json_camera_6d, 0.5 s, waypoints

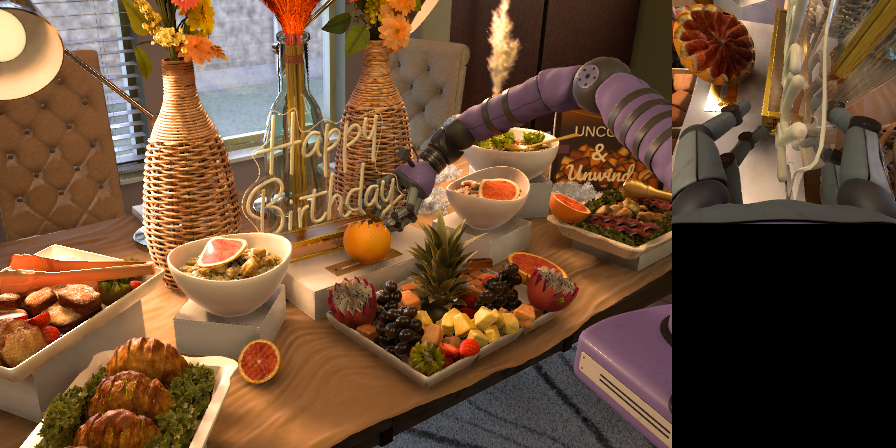R 92 -16 1389, -69 72 -8, -56 -47 68, 64, tips 18 -44 147, 18 36 146, -18 13 146, -18 -29 148. Camera 627, -1 -92 -39
{"arm": {"position": [0.092, -0.016, 1.389], "rotation": [-0.456, -0.516, -0.725, -0.561, -0.466, 0.684], "gripper": 0.064, "thumb": [0.018, -0.044, 0.147], "index": [0.018, 0.036, 0.146], "middle": [-0.018, 0.013, 0.146], "ring": [-0.018, -0.029, 0.148]}}

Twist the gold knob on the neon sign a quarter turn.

{"arm": {"position": [0.091, -0.023, 1.387], "rotation": [-0.456, -0.516, -0.725, -0.561, -0.465, 0.684], "gripper": 0.065, "thumb": [0.018, -0.044, 0.147], "index": [0.018, 0.036, 0.147], "middle": [-0.018, 0.007, 0.144], "ring": [-0.018, -0.026, 0.147]}}
